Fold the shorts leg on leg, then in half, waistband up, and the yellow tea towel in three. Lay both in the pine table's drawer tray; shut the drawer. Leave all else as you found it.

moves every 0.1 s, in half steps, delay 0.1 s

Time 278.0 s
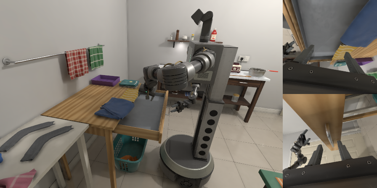C525 R577667533416500446500600500044e659623611 L510615485489584554406474522090e536543391

R512460521492490469500e520468565 L494504496501500508500
R508446516491494467500 L494504496501498510500
R506436517490494465500 L495504498501498510500
R504428511488494466500 L494506496501500510500
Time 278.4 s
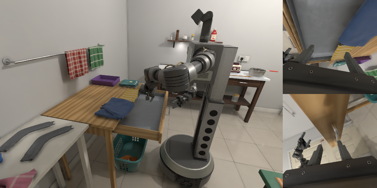C525 R579659538421515440522597495044e662617625 L509616485484583554408468521090e537544390

R499426509489496468500 L492508496501500510500
R489422504491498467500 L491510492503500514500
R477416500493500467500 L488514489503498520500
R460414495493502468500 L486516484504498524500
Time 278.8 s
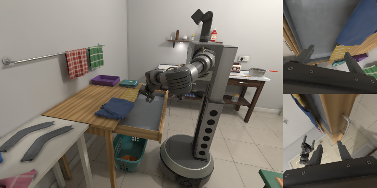C525 R578644539428529436545589489044e663612635 L507618483477580555411460521090e540545388

R446420491494504470500 L483520482505500526500
R431440490498504475500 L481522481505500528500
R420464487500504481500 L478524480504498530500
R408486479502506493500e392542469 L480524479504498530500
